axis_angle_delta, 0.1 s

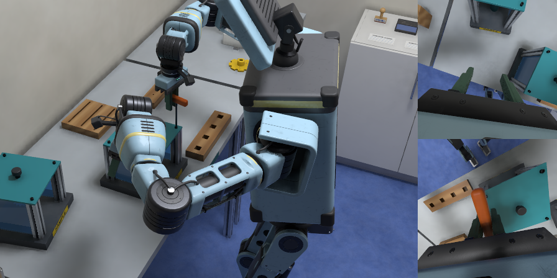R 359 -105 260, 1 0 -100, 39 92 0, 17. L 429 239 282, 31 -1 -95, -5 -100 0, 60. Base. Camera -10 1374 1325, 13 -77 -62, -98 -19 3

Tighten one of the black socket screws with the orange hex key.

right position: -0.1 -0.3 -0.2; rotation: 0.00 0.00 -1.00 9.5; gripper: 0.0
left position: 0.0 0.0 0.0
base: 0.0 0.0 0.0
